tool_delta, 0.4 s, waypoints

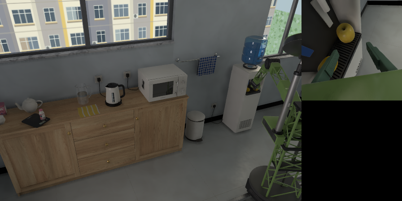R 1420 1463 2834, 45 60 66, 82 0 -57, 81. Base. Camera 1568, 1 51 86, 100 -1 0

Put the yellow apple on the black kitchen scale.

R523480542499506501500 B500500500
